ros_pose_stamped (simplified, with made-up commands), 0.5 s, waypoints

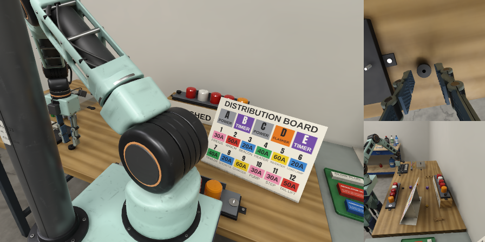R 282 512 49, -1 0 -100, 6 -100 0, 38. Base. Camera -225 -112 558, 82 28 -49, 36 -93 8
pose: {position: {x: 0.2819, y: 0.5119, z: 0.0493}, orientation: {x: 1.000, y: 0.031, z: -0.003, w: 0.002}}
gripper: {position: 0.0383}
base: {forward: 0.0000, left: 0.0000, turn_left: 0.000}

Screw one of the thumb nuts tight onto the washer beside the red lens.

pose: {position: {x: 0.2807, y: 0.5128, z: 0.0262}, orientation: {x: 1.000, y: 0.029, z: -0.002, w: 0.003}}
base: {forward: 0.0000, left: 0.0001, turn_left: 0.000}
